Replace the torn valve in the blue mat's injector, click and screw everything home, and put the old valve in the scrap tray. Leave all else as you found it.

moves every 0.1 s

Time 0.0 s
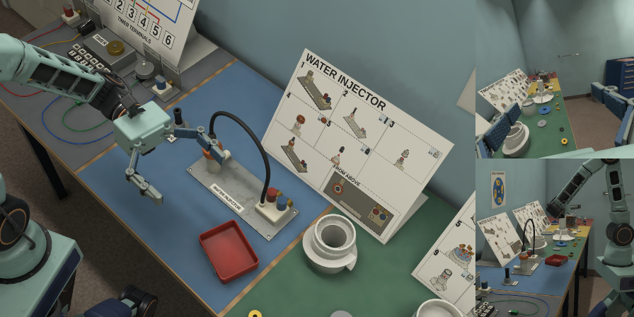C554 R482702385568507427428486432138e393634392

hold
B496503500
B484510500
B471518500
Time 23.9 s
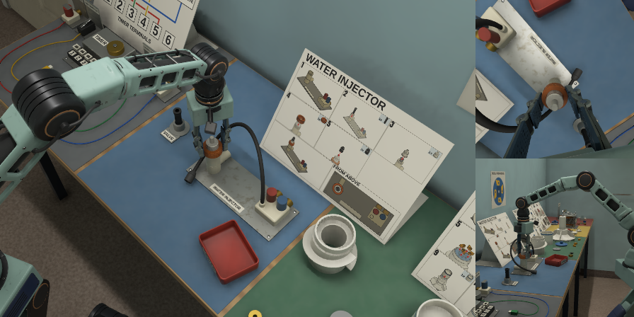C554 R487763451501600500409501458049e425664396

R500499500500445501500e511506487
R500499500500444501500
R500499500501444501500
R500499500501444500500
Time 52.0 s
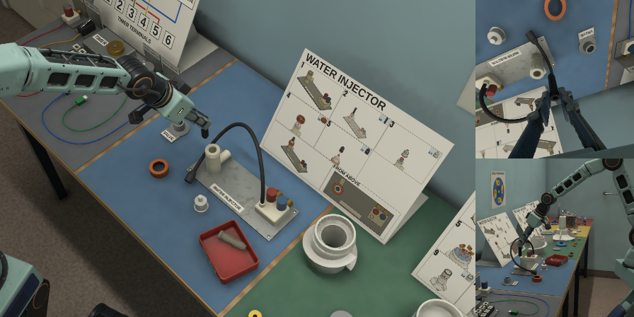C554 R482745455542584534438500578020e394640385

R519503474500506500500
R511502485500504499500
hold
hold
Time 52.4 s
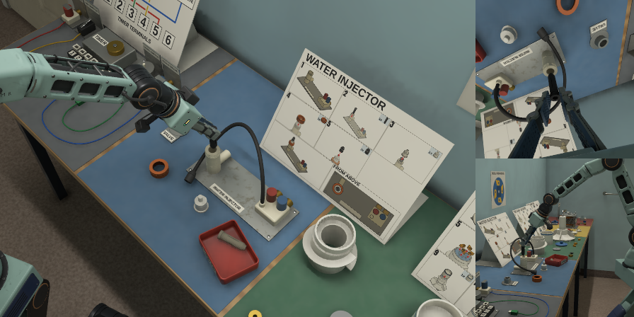C554 R486745450544584532441500581020e395640384

hold
R500508500
R500516500
R500521499
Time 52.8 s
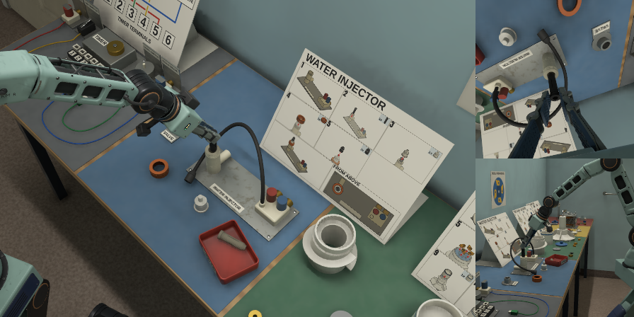C554 R486750450544584532441500581021e396641385

R500521499
R500522500
R500522500
R500529499
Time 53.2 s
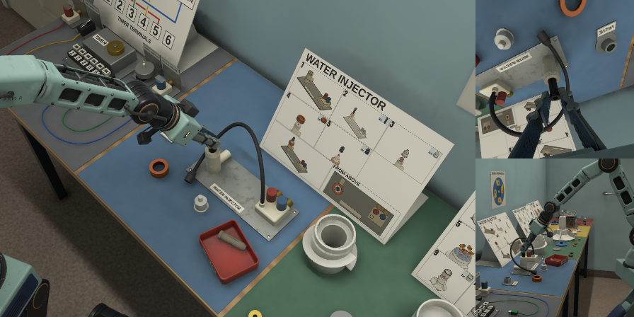C554 R486755450546582533441500581021e399642387

R500534499
R502530500
hold
hold
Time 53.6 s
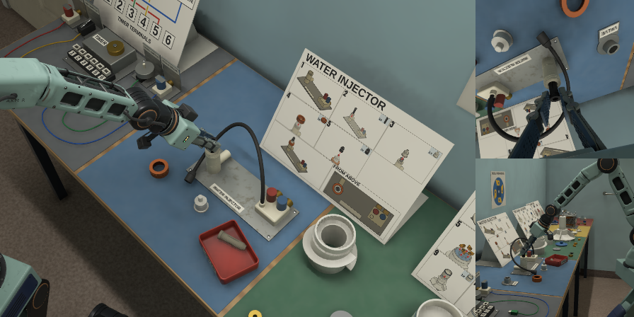C554 R485759450546582533441500581021e400643388

hold
R501511499498495502500
R502511499498490502500
R502510499498488502500
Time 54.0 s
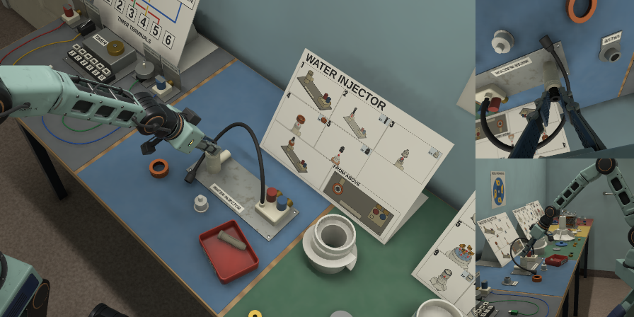C554 R486761450541583536434500575021e405645385

R501510499499489501500
R501510499499493501500
hold
hold
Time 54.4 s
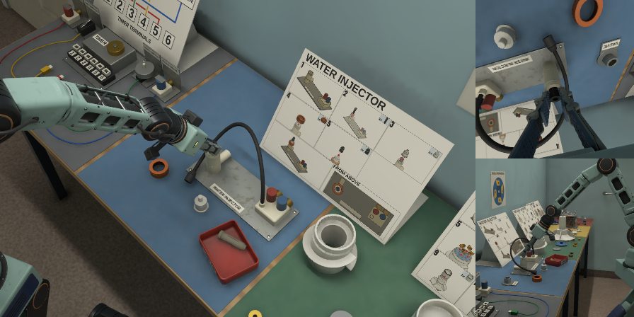C554 R486761450538583540428500570021e409646379

R501504500
R501499500
R501498500
hold
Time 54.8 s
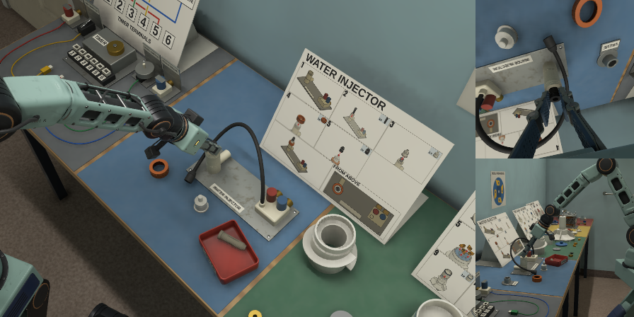C554 R486761450537584539428500569021e409646379

hold
R501498500500500500521
hold
hold
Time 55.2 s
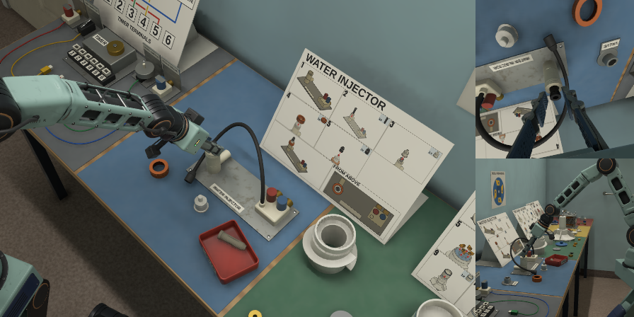C554 R486760450537584539428500569040e409645379

R499501500
hold
hold
R495498495
R488495487
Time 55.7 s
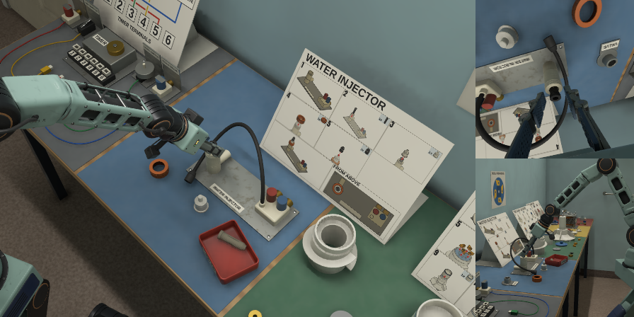C554 R485760449537584539428500569042e408645378

R482493478499502500500
R481496470499505501500
R484501465499509502505
R490508462498513503500
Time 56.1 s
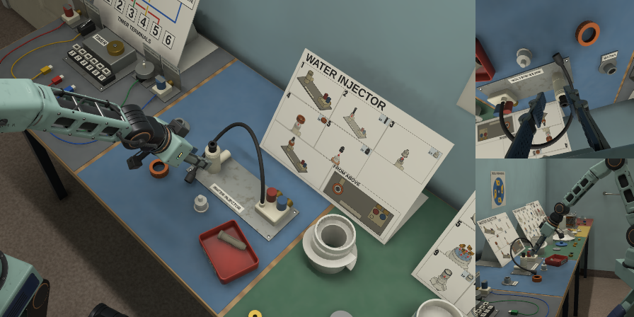C554 R478759437539585535434500575043e399640373

R494512465497516504507
R496513467497517504500
R497515473497513503500
R498519482498507501500
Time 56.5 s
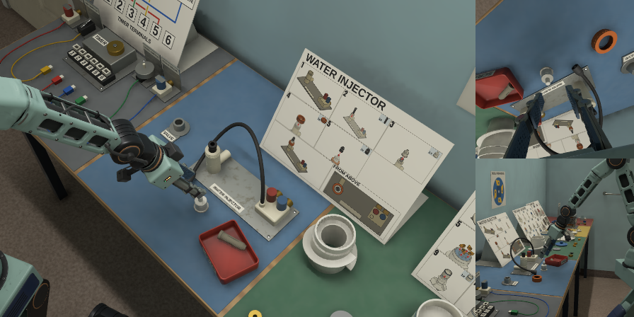C554 R476764423542588523452499588050e394638377

R499517491
R499510496
hold
hold
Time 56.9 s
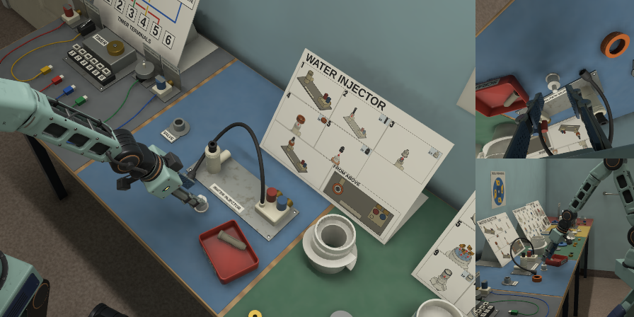C554 R475769420542588522453500588050e397640379

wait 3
R501500500
hold
hold
R500500501
hold
R500501500
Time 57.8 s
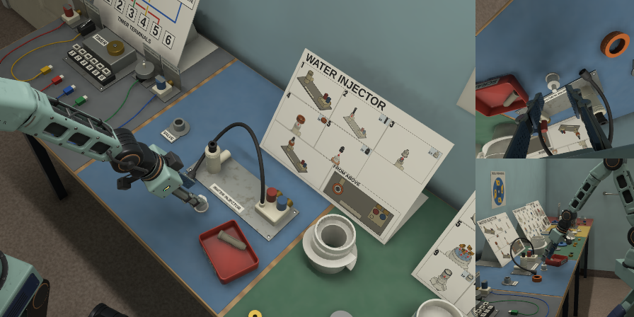C554 R476769421542588522453500588050e397640379

R502508501
R504516502
R506521502
R506522502
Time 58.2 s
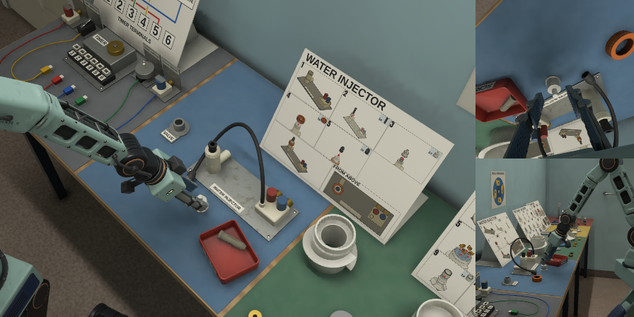C554 R477774421542588522453500588050e402642382

R505520503
R504517503
R503510501
hold
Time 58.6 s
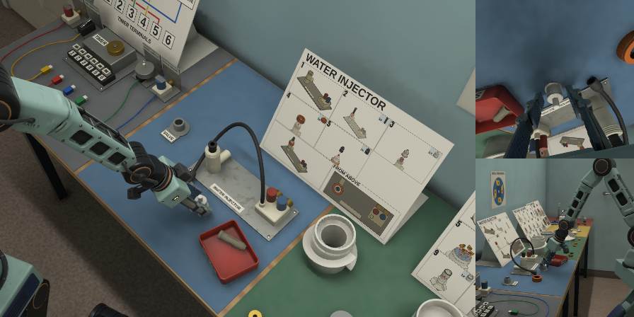C554 R479782422542588522453500588050e408646385

hold
R499500500500500500460
R500500500500501500460
R500500500500501500460
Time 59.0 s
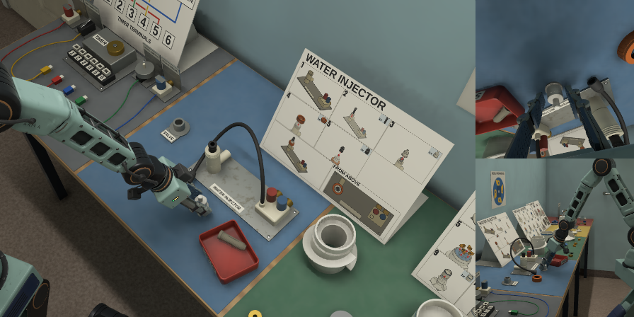C554 R479782422542588522454500589041e408646385

R500500500500500500460
hold
hold
R500500500
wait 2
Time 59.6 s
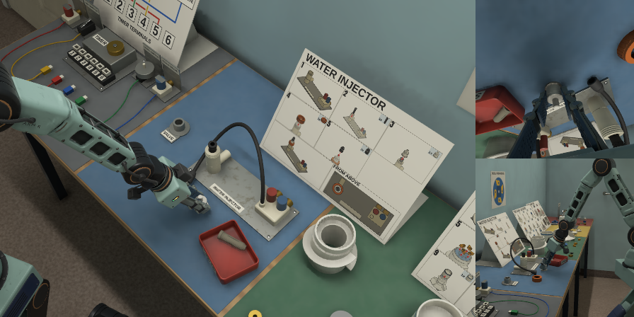C554 R479782422542588522454500589029e407646385

R500486500
R500470500
R500457500
R501452502
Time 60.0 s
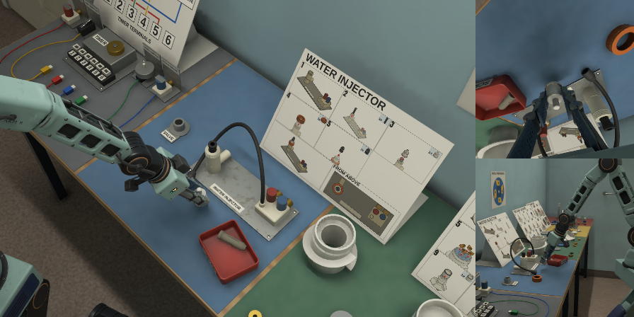C554 R479771422542588522454500589029e400641381

R503451508
R506454516499499501500
R510467528497496506500
R513480538494494511500
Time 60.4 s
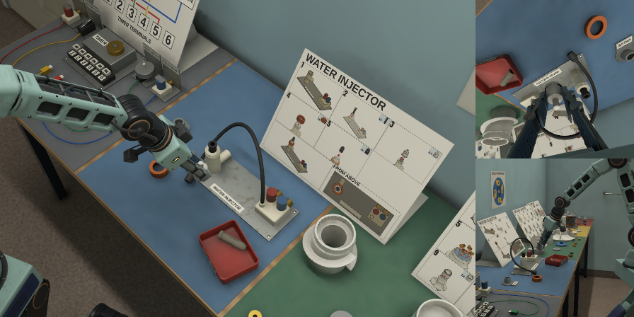C554 R481751429538590521452500588029e392638379

R515494545493493512500e536520523
R515502548493493511500
R514505541495494509500
R511504533497495507500
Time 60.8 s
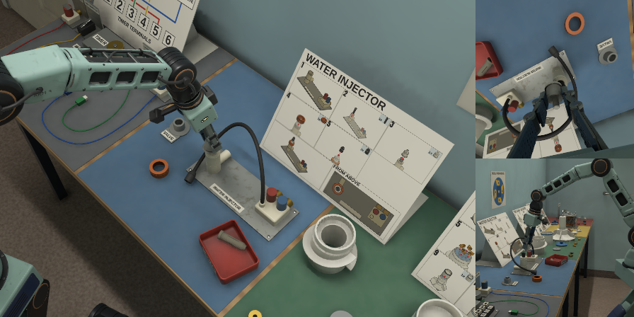C554 R487751448520597513443501582029e408649390

R506501518499497503500
hold
R500499500
hold
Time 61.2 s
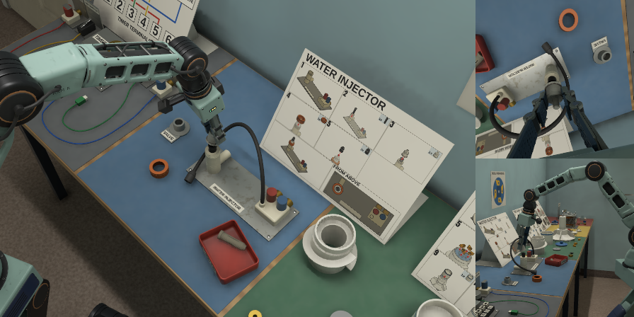C554 R489751453517598512441500581029e412652394

R501501500
R501505500
R500508499
R499506498
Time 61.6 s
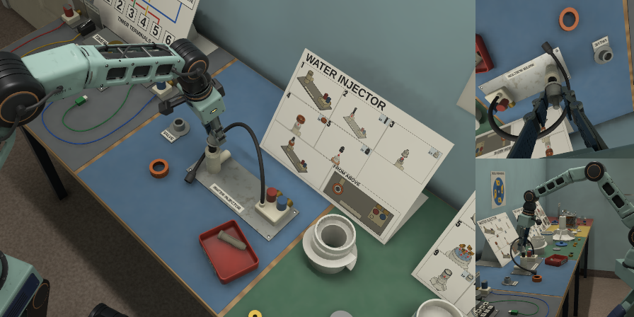C554 R489753453517598512441500581029e412653394

R498502498
R497500498
R496501498
R497503498502500496500
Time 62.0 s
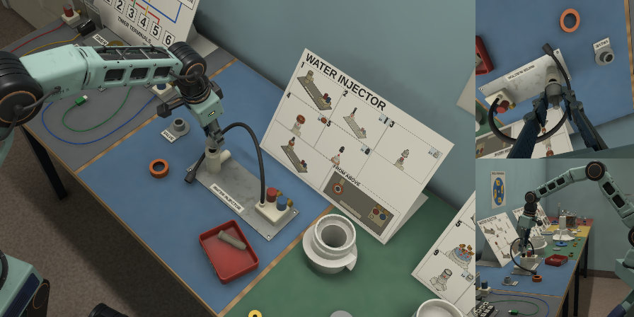C554 R488754452518598513441500581029e411652393

R497505498505500492500
R498507498508500489500
R498509498509500488500
R498511498508500490500
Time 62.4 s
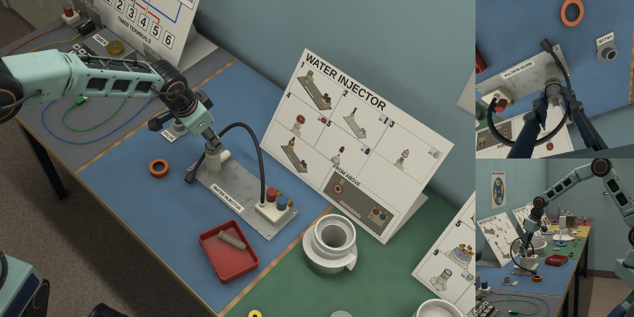C554 R487756451529593521441500581029e406647389

R499511499505500492500
R499507500503500496500
hold
R500502500
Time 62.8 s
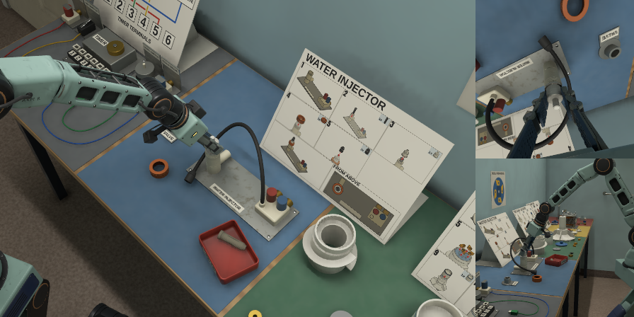C554 R487759451538588528441500581029e404645388

hold
R500502500500500500518
hold
hold
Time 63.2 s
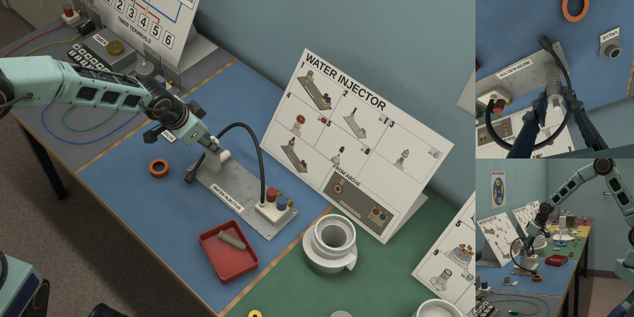C554 R487760451539588528441500581032e404645388

hold
hold
hold
R498499499
R489495492498498502500
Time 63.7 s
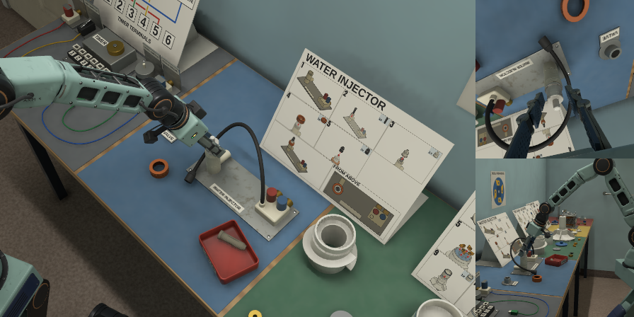C554 R486760450538588528441500581048e404645388

R479492486495496504503
R470492486493494507500
R464497490491493510507
R464504498490492511500
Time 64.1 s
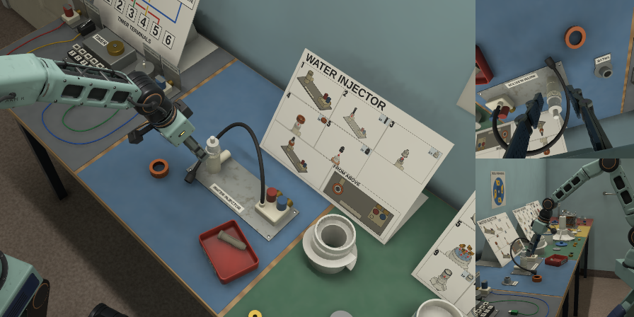C554 R474757445528594522435502576056e399642384

R465511506489491511506
R466514510489490511500
R466514511489490512505
R469515509489491511500
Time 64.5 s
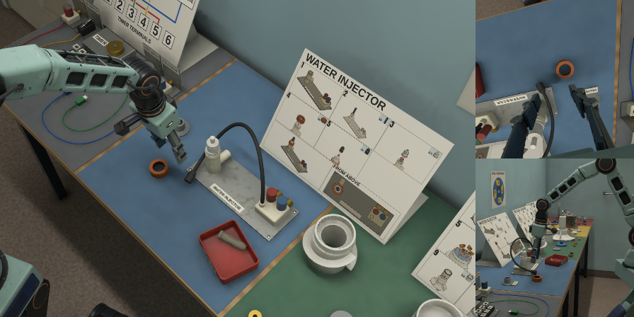C554 R459762448510599509424502565066e401645390

R475517507491492510500
R483522505495495506500
R491526503
R496518501500500501500
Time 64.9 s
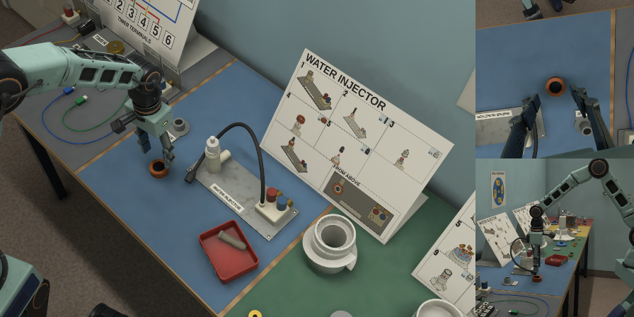C554 R452772451500600500419500559066e405650397

hold
R501500500
hold
R500502500
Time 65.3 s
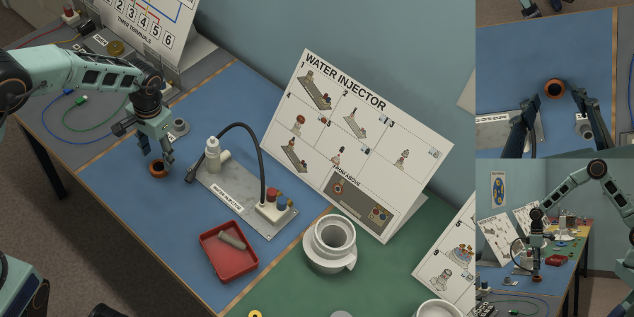C554 R451773451500600500420500559066e406650397

R500510500
R500521499
R500525499
R500523500
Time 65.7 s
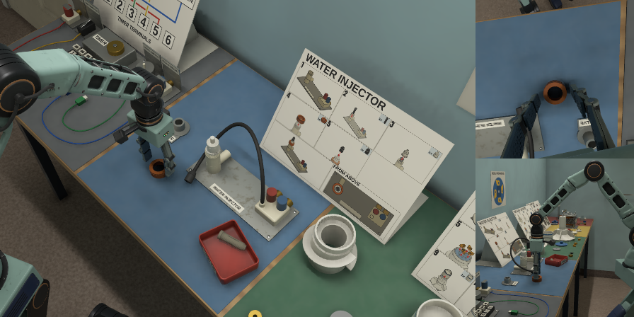C554 R451781450500600500420500559066e409653399

R500514500
R500505500
hold
R500500500500500500460
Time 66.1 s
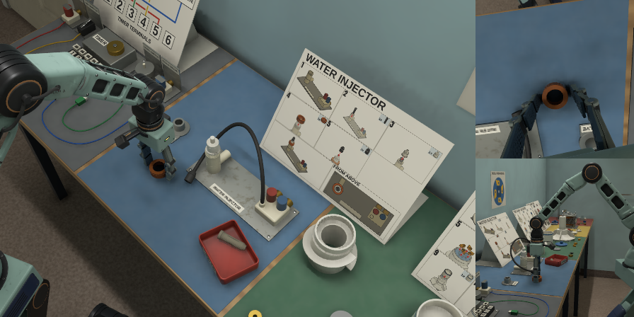C554 R451784450500600500420500559066e410655401

R500500500500500500460
R500500500500500500460
R500500500500500500460
R500500500500500500490
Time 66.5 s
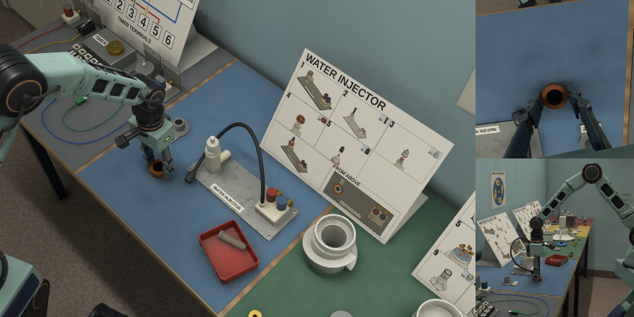C554 R451784450500600500420500559049e410655401

R500500500500500500490
R500500500500500500490
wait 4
R500488500500497500500
R501474500500491500500
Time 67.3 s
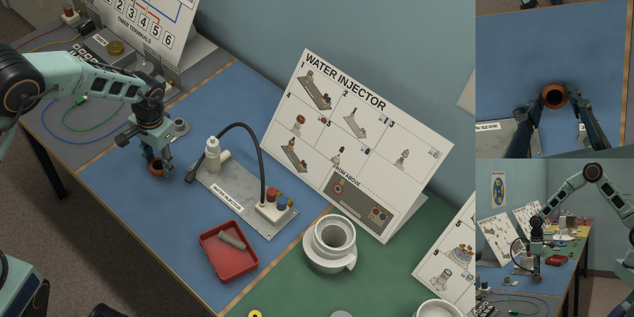C554 R452781451500600500417500556048e409654400

R501463500500475500500
R500458500500459500500
R500456500500451500500
R501457500500450500500
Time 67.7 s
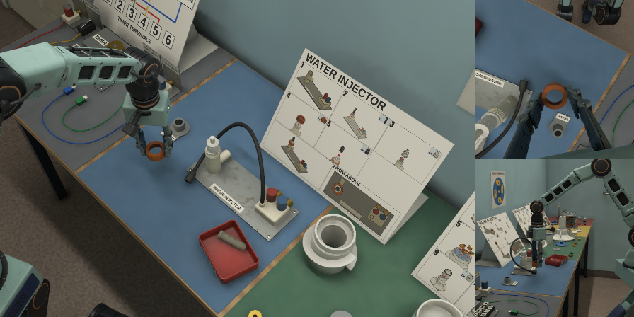C554 R452762450500600500400500498048e406648391

R504460500500450500500
R508464500500450501500e504497484
R515471501500450500500e511502487
R522478501500449500500
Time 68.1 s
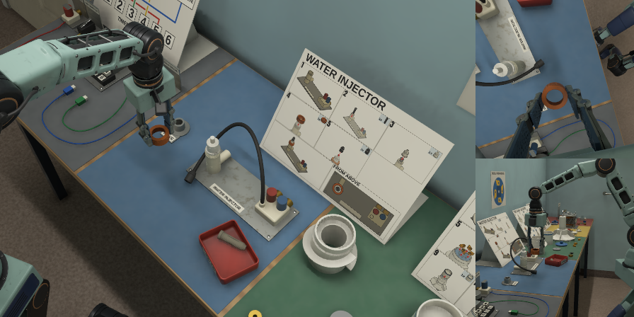C554 R456748451500600500429500430048e407646385

R528486501500449500500
R535492501501450500500
R540496501501450500500
R543499500501449500500
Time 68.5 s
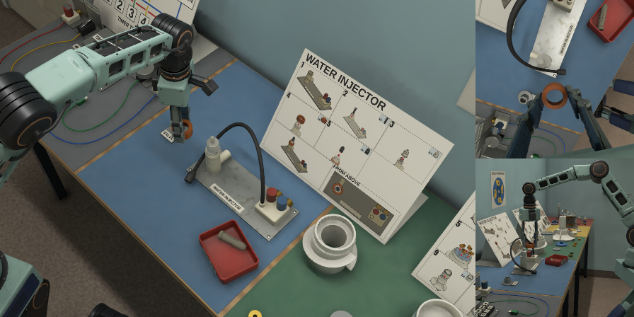C554 R472744451500600500497500400048e418653383

R542501501501449500500
R539503501501450499500
R528509500501454499500
R516515500501461499500e517518496
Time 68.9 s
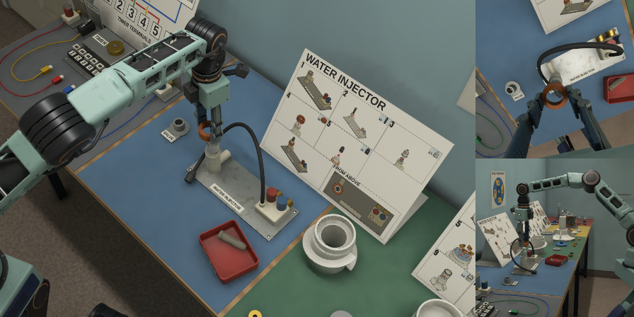C554 R485746451499600500557501418048e430665384

R507511501500476499500e510511495
R502503500500492499500
hold
hold
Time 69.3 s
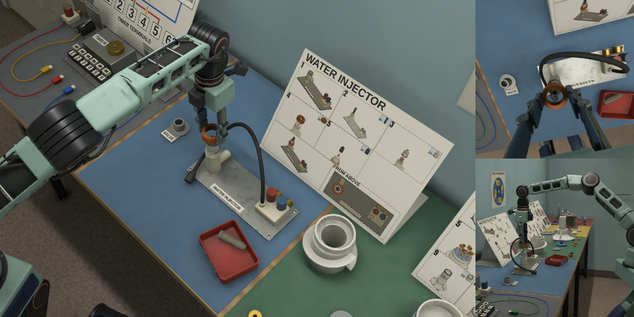C554 R487749451500600500573500432048e433668383

R499512500
R499523500
R500525500
R501521500
